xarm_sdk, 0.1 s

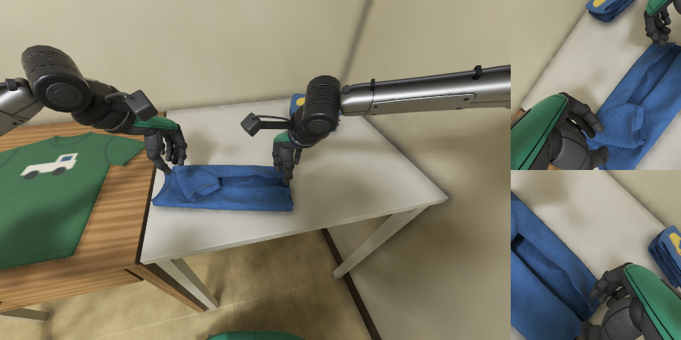R 500 -68 52, -21 -3 -98, 96 18 -21, 34, tips 15 23 124, 21 71 125, 4 72 125, -13 72 122, -28 74 110. L 479 180 104, -16 -1 -99, -92 37 14, 20, tips 15 -30 124, 21 -64 126, 4 -64 125, -13 -65 121, -28 -67 110. Base. Head 0 34. Camera 185 0 407, 68 0 -74, 0 -100 0
right.set_servo_cartesian([499.6, -68.5, 51.7, -167.9, -0.3, 100.2])
right.set_gripper_position(299)
right.move_thumb(14.6, 22.8, 124.0)
right.move_index(21.5, 71.4, 125.3)
right.move_middle(4.1, 71.7, 125.2)
right.move_ring(-12.6, 71.9, 121.9)
right.move_little(-27.8, 73.9, 109.6)
left.set_servo_cartesian([479.5, 180.4, 103.8, 171.7, -4.0, -111.3])
left.set_gripper_position(173)
left.move_thumb(14.8, -29.7, 124.2)
left.move_index(20.9, -64.2, 125.6)
left.move_middle(3.9, -64.3, 125.5)
left.move_ring(-12.6, -64.6, 121.4)
left.move_little(-28.0, -66.7, 109.5)
base.move(0.0, 0.0, 0.0)
head.move(0.0, 34.4)

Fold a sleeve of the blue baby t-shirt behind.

right.set_servo_cartesian([500.2, -70.6, 53.2, -169.2, -1.5, 109.8])
right.set_gripper_position(302)
right.move_thumb(14.8, 22.5, 124.0)
right.move_index(21.4, 71.1, 125.3)
right.move_middle(4.1, 71.3, 125.2)
right.move_ring(-12.6, 72.0, 121.9)
right.move_little(-27.8, 74.2, 109.6)
left.set_servo_cartesian([479.7, 180.1, 103.8, 171.7, -4.0, -111.3])
left.set_gripper_position(174)
left.move_thumb(15.0, -29.8, 124.4)
left.move_index(20.9, -64.1, 125.6)
left.move_middle(4.2, -64.2, 125.5)
left.move_ring(-12.5, -65.0, 121.4)
left.move_little(-27.9, -66.8, 109.5)
